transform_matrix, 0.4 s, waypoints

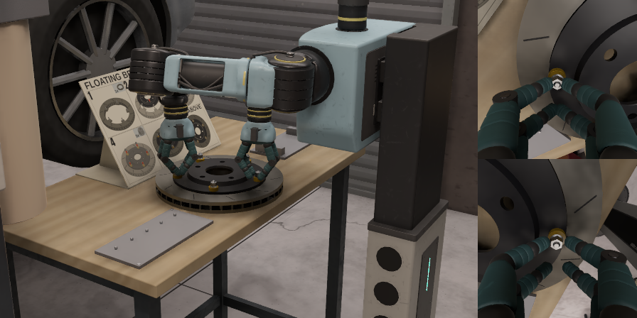R 288 -1 913, -3 10 -99, -95 -31 -1, 17, tips 19 -16 131, 19 17 131, -19 14 130, -19 -14 130. L 462 89 915, -8 7 -99, -65 -76 0, 7, tips 18 11 130, 19 -12 130, -19 -6 128, -19 4 128. Base. Camera -565 1375 1546, 52 -78 -35, -84 -55 0
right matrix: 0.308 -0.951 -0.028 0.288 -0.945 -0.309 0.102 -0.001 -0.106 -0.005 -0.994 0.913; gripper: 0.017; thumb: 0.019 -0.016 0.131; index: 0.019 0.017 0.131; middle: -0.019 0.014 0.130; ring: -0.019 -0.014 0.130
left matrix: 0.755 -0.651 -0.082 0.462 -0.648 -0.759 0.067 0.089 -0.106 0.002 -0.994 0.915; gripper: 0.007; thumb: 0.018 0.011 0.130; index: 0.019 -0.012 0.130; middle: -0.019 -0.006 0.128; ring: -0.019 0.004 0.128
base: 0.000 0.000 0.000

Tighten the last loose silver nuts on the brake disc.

right matrix: 0.961 -0.257 -0.100 0.276 -0.255 -0.966 0.032 -0.014 -0.105 -0.005 -0.994 0.913; middle: -0.019 0.017 0.131; ring: -0.019 -0.018 0.131
left matrix: -0.126 -0.992 0.011 0.479 -0.986 0.127 0.105 0.096 -0.105 0.003 -0.994 0.915; gripper: 0.000; thumb: 0.018 -0.009 0.120; index: 0.019 0.017 0.113; middle: -0.019 0.017 0.114; ring: -0.019 -0.018 0.113
